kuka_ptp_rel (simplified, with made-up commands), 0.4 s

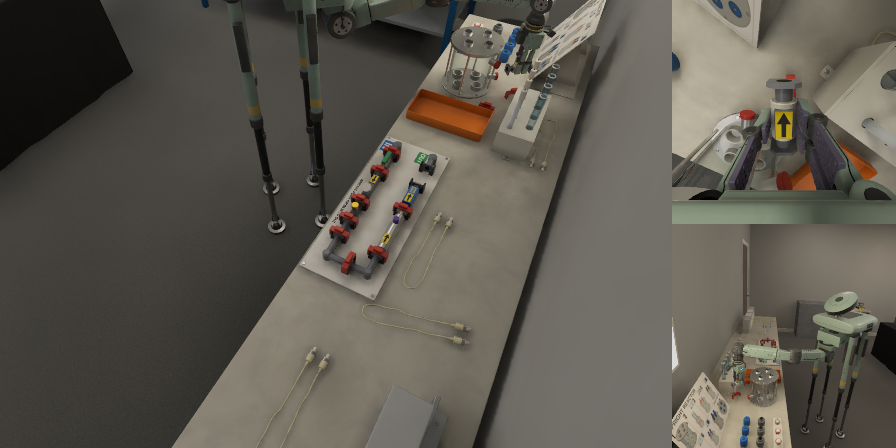R joints -2 104 97 46 76 95 -40, 862 -247 132, 1 1 -100, -7 -100 -1, 29. Torso joints 617. Base. Camera -80 -1505 1080, 11 58 -81, 98 -19 -1

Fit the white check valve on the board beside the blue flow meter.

PTP_REL {A1 -2.15, A2 2.98, A3 -1.30, A4 18.44, A5 -2.14, A6 -2.54, A7 -26.08}
GRIP(1.1)
